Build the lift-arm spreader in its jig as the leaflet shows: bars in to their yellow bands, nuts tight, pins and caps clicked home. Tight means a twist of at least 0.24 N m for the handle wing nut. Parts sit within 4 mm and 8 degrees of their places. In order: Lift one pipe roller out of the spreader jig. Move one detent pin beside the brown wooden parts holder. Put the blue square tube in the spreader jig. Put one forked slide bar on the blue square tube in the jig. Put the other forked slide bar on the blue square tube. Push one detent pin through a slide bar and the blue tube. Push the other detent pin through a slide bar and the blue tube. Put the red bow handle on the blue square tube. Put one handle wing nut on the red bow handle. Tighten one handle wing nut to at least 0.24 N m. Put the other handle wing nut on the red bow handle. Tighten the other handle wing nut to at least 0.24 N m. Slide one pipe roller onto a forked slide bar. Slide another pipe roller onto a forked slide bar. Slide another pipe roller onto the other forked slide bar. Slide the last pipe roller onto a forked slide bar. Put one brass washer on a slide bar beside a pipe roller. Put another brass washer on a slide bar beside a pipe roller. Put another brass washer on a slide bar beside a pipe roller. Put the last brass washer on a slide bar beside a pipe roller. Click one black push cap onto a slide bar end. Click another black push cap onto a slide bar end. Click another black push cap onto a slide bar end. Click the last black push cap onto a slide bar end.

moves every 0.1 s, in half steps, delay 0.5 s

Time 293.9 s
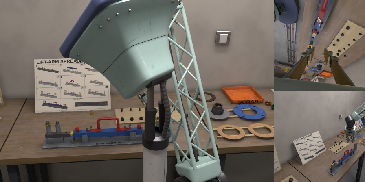C525 R505679597545587517462501593044e510530502

R399538571507446504500
R399536571506446505500
R399536571505446504500
R401536572505446504500
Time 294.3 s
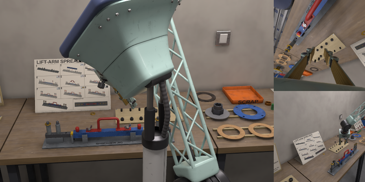C525 R484687612538587532432503573044e500536509

R401538572506446505500
R406540565506448505500
R413540560506452505500
R431540551506460505500
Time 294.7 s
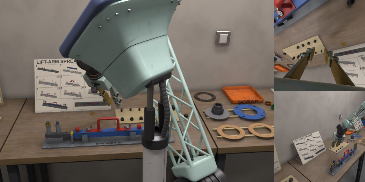C525 R464695627525586545410503544044e492542515

R451538536504472506500
R472522520504484506500
hold
hold
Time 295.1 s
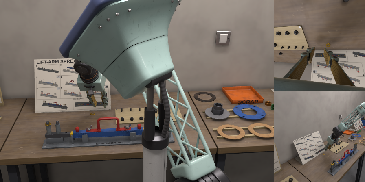C525 R444703641507586551401503510044e486550524

R502500501
hold
hold
hold
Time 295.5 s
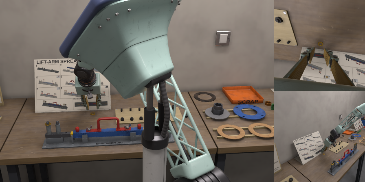C525 R435710648498585553400501494044e484557531

hold
R498516499
R496532498498498499500
R497540501
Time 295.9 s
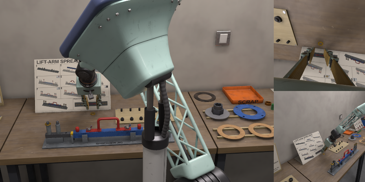C525 R435709648496584553400500493044e484556531

R499530502
R500518500
hold
hold
R500504500500500500490
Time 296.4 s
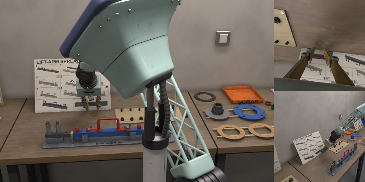C525 R435713648496585553400500492044e483558532

R500504500500500500490
R500504500498500499490
R500504500498500499490
R500504500500500500466
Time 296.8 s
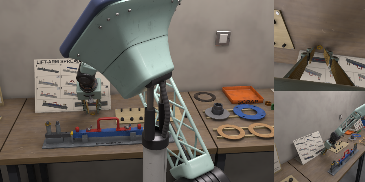C525 R435716648496585553400500492044e482560534

hold
hold
hold
R499500497
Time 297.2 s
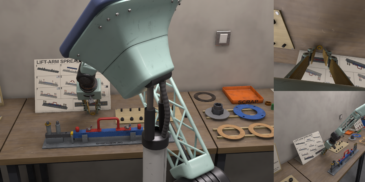C525 R435716648496585553400500492034e482560534

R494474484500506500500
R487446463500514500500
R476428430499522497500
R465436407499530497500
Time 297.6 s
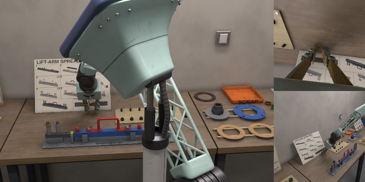C525 R435717648496585553400500492026e482560534

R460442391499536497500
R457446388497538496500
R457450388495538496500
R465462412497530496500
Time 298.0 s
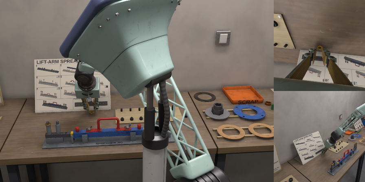C525 R433711644497584553400499496026e482557529

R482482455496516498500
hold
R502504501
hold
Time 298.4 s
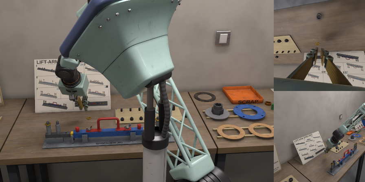C525 R425698623509584553402498519007e476548513

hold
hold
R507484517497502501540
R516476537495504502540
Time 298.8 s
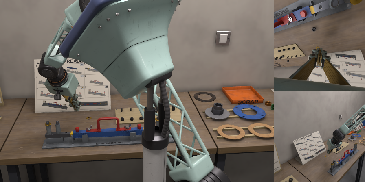C525 R421693612517585551405500532000e472547506

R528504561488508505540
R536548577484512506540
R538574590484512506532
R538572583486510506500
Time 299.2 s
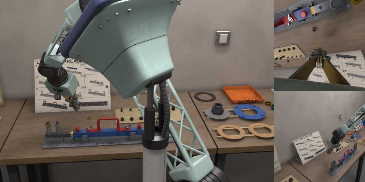C525 R421693612517585550405500532000e472547506

R528560561492508507500
R517552537497504505500
R506530514
R503510504502500501500
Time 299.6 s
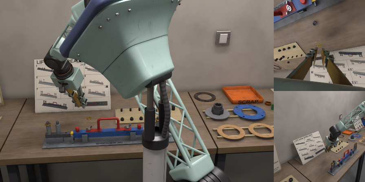C525 R426695623518589542407500538026e475551516

hold
hold
R500502500
hold
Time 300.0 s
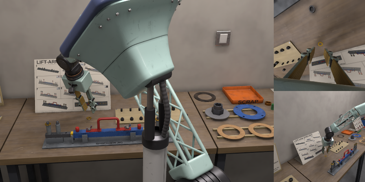C525 R432708636517593533410501543044e475562531

hold
R498516499
R498532499
R497540501
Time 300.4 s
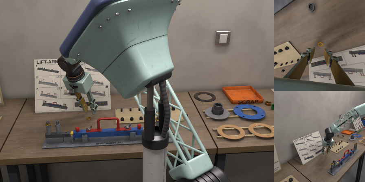C525 R433710637516593533410500544044e475562531

R498530499
R498516499
hold
hold
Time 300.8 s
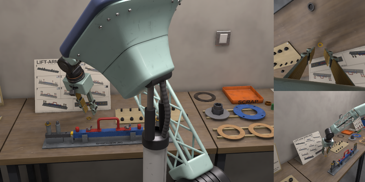C525 R432712637516593534410500544044e475562532

R500504500500500500490
R500504500500500500490
R500504500500500500490
hold
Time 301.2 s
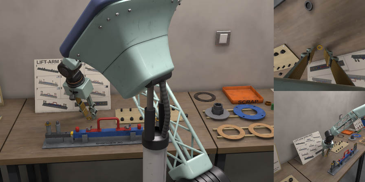C525 R432717637516593534410500544044e473565533

R500504500500500500465
hold
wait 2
R502504501
hold
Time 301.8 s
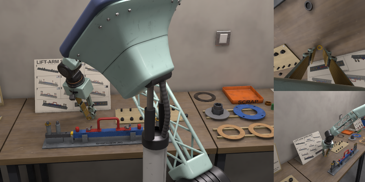C525 R432717637516593534410500544034e473565533

hold
hold
R495482491
R489454477500502500500
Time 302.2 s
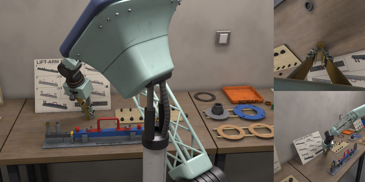C525 R432717637516593534410500544007e473565534

R477430451500506500500
R466424423500508500500
R456430403498510499500
R453434395499512497500
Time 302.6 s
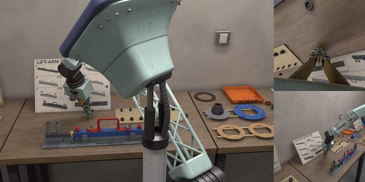C525 R432717637517593534410500544000e473565534

R451442394499514497500
R450442393496514498500
R452442392496512498500
R452442392496512498500
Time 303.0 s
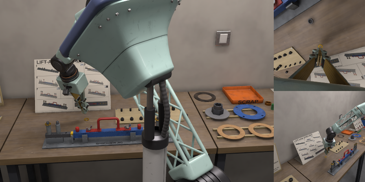C525 R427703625517593534412499547000e474557524

R451446391496512498500
R451454394494514499500
R458478408494512499500
R469510431496508498500
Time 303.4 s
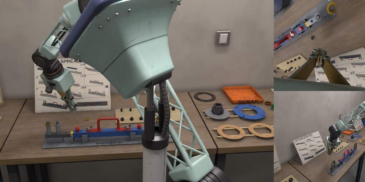C525 R416690603520592533416499555000e471548508

R482528460496506498500
R491520482
hold
hold
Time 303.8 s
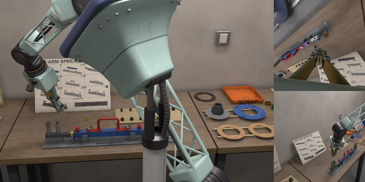C525 R406680581523592531421498561000e469543494

hold
R509486522497502501540
R520478545500506500540
R535496575500510500540
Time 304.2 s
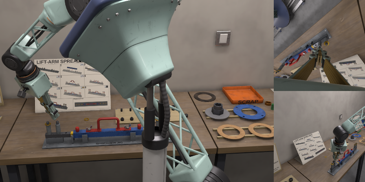C525 R403683573525592530423500564000e465543491

R540526591500512500540
R546546602500514500535
R547550601502514501500
R545550600503512499500
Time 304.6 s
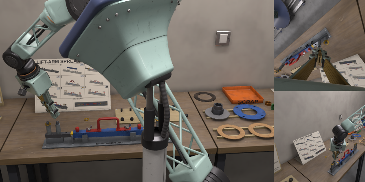C525 R404681576524593529424500565000e466543492

R544552602503512499500
R543552599504512500500
R546552598504512500500
R541552593504512500500
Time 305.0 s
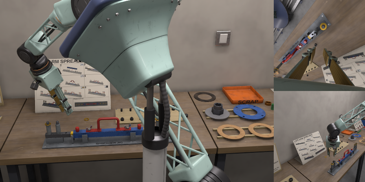C525 R413686595527593525430501572044e467548503

R538554587504510500500
R530550566504506500500
R520544545506504501500
R509526522
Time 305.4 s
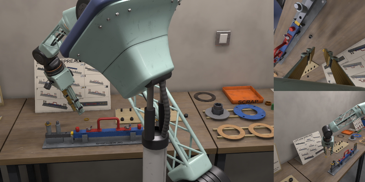C525 R422697615530593522438502578044e466559520

R503510508504500500500
hold
hold
hold
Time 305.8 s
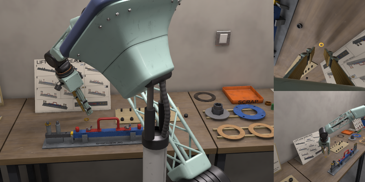C525 R430707631531593519443502582044e467570534

hold
hold
R497516496
R495532496499500502500
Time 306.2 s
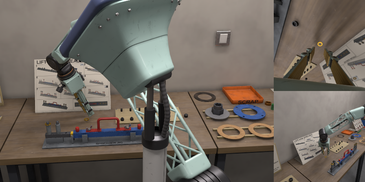C525 R430710633532593521444501583044e467572536

R497538496
R501530498
R498518499
hold
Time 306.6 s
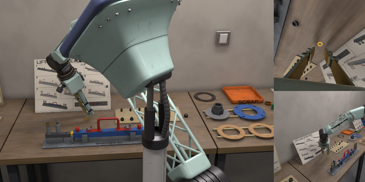C525 R430710633531593521444500583044e467571535

hold
R500504500500500500490
R500504500500500500490
R500504500500500500490
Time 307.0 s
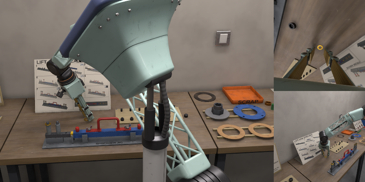C525 R430717633531593521444500583044e465574537

R500506500500500500460
R500504500
hold
hold
hold
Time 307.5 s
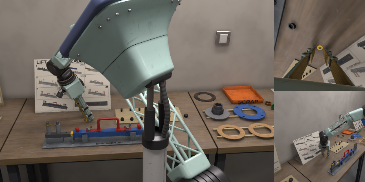C525 R430717633531593521444500583036e465574537

R496488494
R490460480500502500500
R479434456500506500500
R467424431500508500500
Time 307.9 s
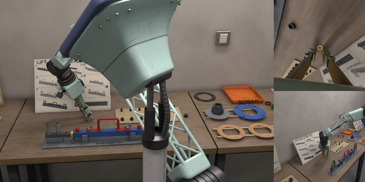C525 R430717632531593521444500583026e465574537

R460428414498510499500
R455432405496512498500
R452438401496514498500
R452442399495514497500
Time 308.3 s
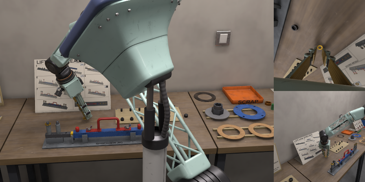C525 R428712630531593521445499583026e465572535

R453440399496514498500
R453440399496514498500
R453444399496514500500
R452454401494514499500
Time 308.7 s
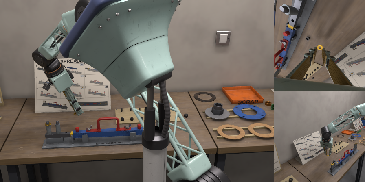C525 R420697612531593520450498587026e465561522

R459476415494512499500
R470510439496508498500
R484526465496506498500
R492520485
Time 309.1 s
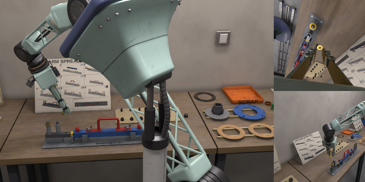C525 R410684591533593518458498591026e462554509

hold
hold
hold
hold
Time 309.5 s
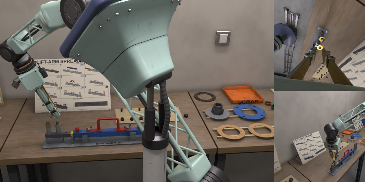C525 R402682575535593515465499593026e459552500

hold
hold
R515506505
R529514510
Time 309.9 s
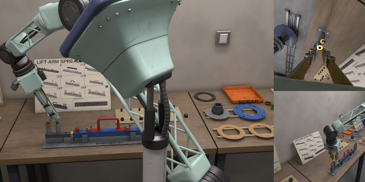C525 R402683574535593513466500594026e457553501

R529520510
R518522504
R508522502
R502524501
hold
R500506500
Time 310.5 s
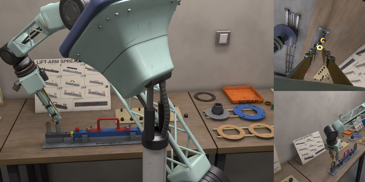C525 R404684575535593513466500594026e459552501

hold
hold
R500502500500500500514
hold
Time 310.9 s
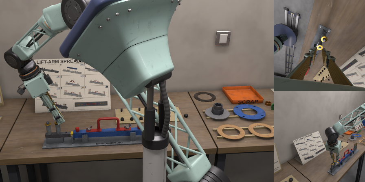C525 R407689576535593513466500594026e459553502

hold
hold
R500498500
hold
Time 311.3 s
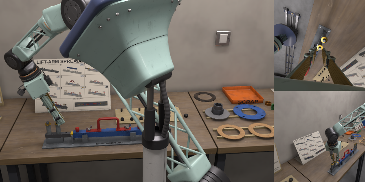C525 R407690576535593513466500594026e459553502

hold
hold
R512470508499502502497
R531444519499504502500
R563448540497508505500
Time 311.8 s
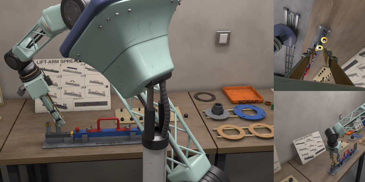C525 R407690576535593513466500594040e459553502

R587478558496512507500
R604502569496514509500
R604514566496514509500
R604522566497514510500
R603524568498514508500
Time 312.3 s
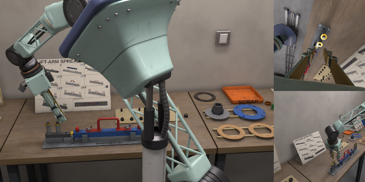C525 R410684578534593513467500594037e462550502

R604522566500514509500
R601524567500514509500
R605524567500514509500
R603524568501512507500
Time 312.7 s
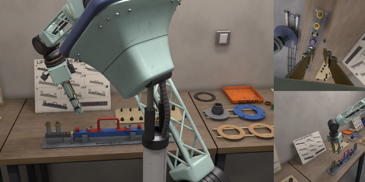C525 R430682590529595507475501597037e476546509

R604524566503512508500
R602522565503514508500
R604522566503514508500
R603522568503514508500
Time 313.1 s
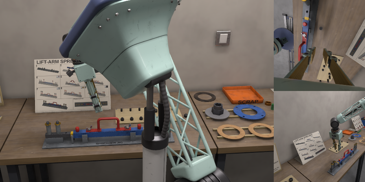C525 R451687604522597502486501599037e489545518

R603522568503514508500
R603524568503514508500
R602526565503512508500
R602524565505512509500
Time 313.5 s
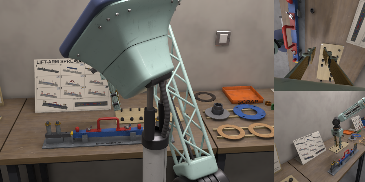C525 R473693618516599500496501600037e502547528

R598526563505512509500
R589528559504512506500
R570532548505510504500
R549534533504508502500
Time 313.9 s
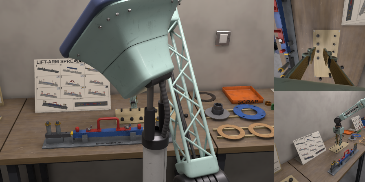C525 R495698632509600498506502600037e515550538

R525522517504504500500
hold
hold
R498498499
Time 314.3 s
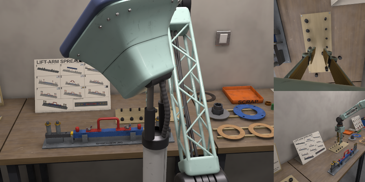C525 R516703645501600498515502599037e529556547

R498502499
R498516499
R498532499
R497538501
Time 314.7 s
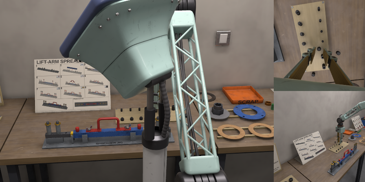C525 R523708649499600499519501598037e533560551

R497530501
R498518499
R501508498
hold
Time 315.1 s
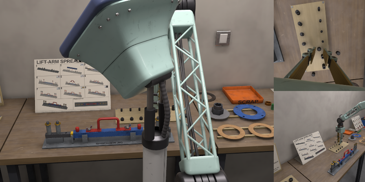C525 R523709649500600500519500598037e533560551

hold
R500500500500500500463
hold
hold
